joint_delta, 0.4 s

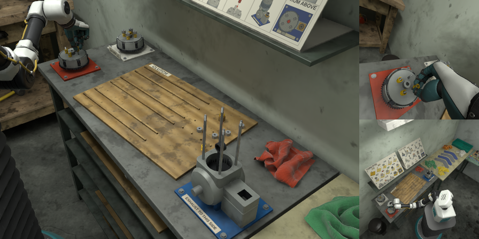R joints 28 1 82 -7 -74 13, 591 -262 99, 0 1 -100, 97 -23 0, 4, tips 16 37 124, 23 57 125, 6 55 125, -10 43 56, -22 42 51. Torso joints 449. Base. Camera -730 -684 759, 79 1 -61, 1 -100 0

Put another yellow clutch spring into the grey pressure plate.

R494500481499526503496t499510497i499496499m499494498r500500500l500500500 B500500500
